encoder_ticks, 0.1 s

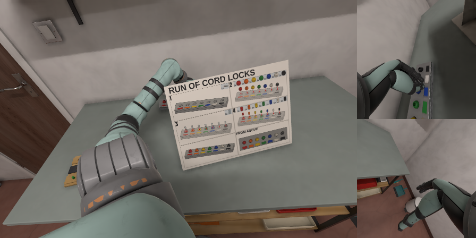R joints 107 83 -68 133 -128 100 -134, 429 -185 279, 0 0 -100, 100 0 0, 81, tips 13 -10 103, 18 89 104, 3 90 105. L joints 3 59 34 87 87 -90 19, 415 631 71, -1 -1 -100, -98 -22 1, 0, tips 13 -31 104, 20 -44 105, 5 -44 106. Torso joints 227. Base. Head 62 39. Camera 107 77 517, 26 68 -68, 88 -46 -13
3264,2988,1273,3557,590,3187,521,81,13,-10,103,18,89,104,3,90,105,2085,2723,2435,3033,3036,1022,2269,0,13,-31,104,20,-44,105,5,-44,106,227,0,0,2048,2759,2496

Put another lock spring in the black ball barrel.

3263,2989,1273,3558,591,3186,522,81,13,-10,103,18,89,104,3,90,105,2204,2735,2358,2930,2995,1045,2241,0,13,-33,104,20,-43,105,5,-43,105,227,0,0,2048,2758,2496
